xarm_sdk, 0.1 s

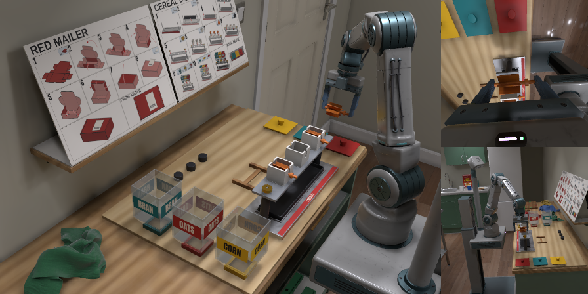R 344 -295 230, 0 21 -98, -100 -2 0, 85. Base. Camera -115 1111 967, 46 -71 -54, -82 -57 4
arm.set_servo_cartesian([344.2, -294.9, 229.9, -179.8, 11.9, -88.8])
arm.set_gripper_position(657)
base.move(0.0, 0.0, 0.0)

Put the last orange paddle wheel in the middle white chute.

arm.set_servo_cartesian([345.3, -255.9, 246.5, -179.8, 12.0, -88.8])
arm.set_gripper_position(611)
base.move(-0.1, 0.0, 0.0)
